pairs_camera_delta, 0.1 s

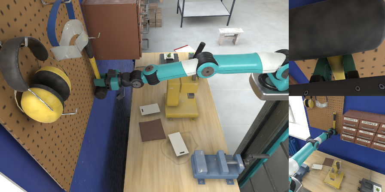R -222 -76 944, -100 2 5, -2 73 -69, 23. Camera 1090, -4 -69 -72

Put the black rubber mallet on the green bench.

position x=+10 y=-2 z=-3 rotation rx=-0.1 ry=-0.5 rz=+0.5 grip=-23
